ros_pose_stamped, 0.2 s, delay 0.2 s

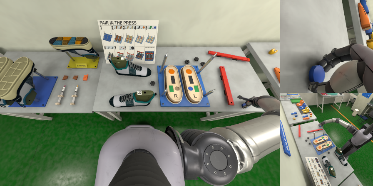R 298 -742 814, -18 -15 -97, 61 -79 1, 31, tips 13 14 105, 20 58 106, 5 56 106, -8 34 55. Base. Head 0 66. Camera 109 -3 1443, 41 0 -91, 0 -100 0
pose: {position: {x: 0.2976, y: -0.7420, z: 0.8144}, orientation: {x: 0.940, y: 0.321, z: -0.112, w: 0.042}}
gripper: {position: 0.0308}
thumb: {thumb_x: 0.0130, thumb_y: 0.0138, thumb_z: 0.1049}
index: {index_x: 0.0201, index_y: 0.0583, index_z: 0.1056}
middle: {middle_x: 0.0052, middle_y: 0.0560, middle_z: 0.1057}
ring: {ring_x: -0.0084, ring_y: 0.0337, ring_z: 0.0554}
base: {forward: 0.0000, left: 0.0000, turn_left: 0.000}
head: {pan: 0.000, tilt: 1.151}

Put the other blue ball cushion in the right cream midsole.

pose: {position: {x: 0.2965, y: -0.7414, z: 0.8271}, orientation: {x: 0.939, y: 0.323, z: -0.114, w: 0.038}}
gripper: {position: 0.0130}
thumb: {thumb_x: 0.0131, thumb_y: 0.0190, thumb_z: 0.1041}
index: {index_x: 0.0201, index_y: 0.0523, index_z: 0.1056}
middle: {middle_x: 0.0052, middle_y: 0.0516, middle_z: 0.1048}
ring: {ring_x: -0.0084, ring_y: 0.0338, ring_z: 0.0549}
base: {forward: 0.0000, left: 0.0001, turn_left: 0.000}
head: {pan: 0.002, tilt: 1.150}
